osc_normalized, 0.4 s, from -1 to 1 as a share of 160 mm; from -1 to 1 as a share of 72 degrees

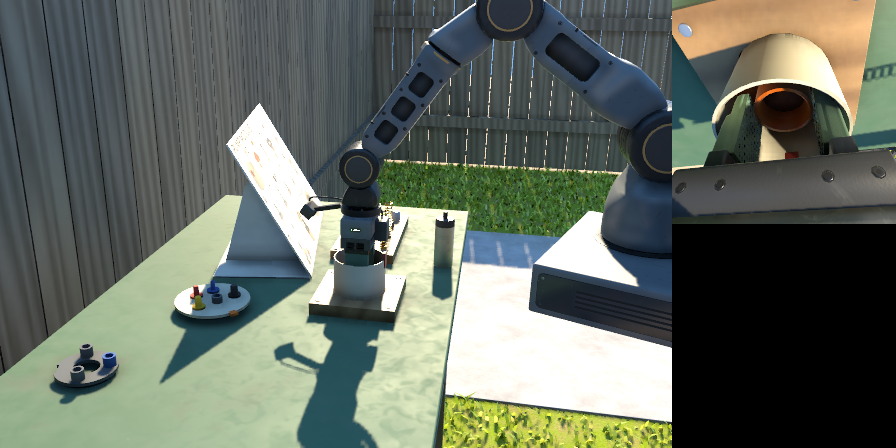R 488 189 65, 0 1 -100, 36 -93 -1, 46. Base. Camera -124 1165 561, 53 -78 -34, -83 -56 0

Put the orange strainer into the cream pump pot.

[0.001, 0.001, -0.153, -0.005, -0.003, 0.004, -0.29, 0.000, 0.000, 0.000]
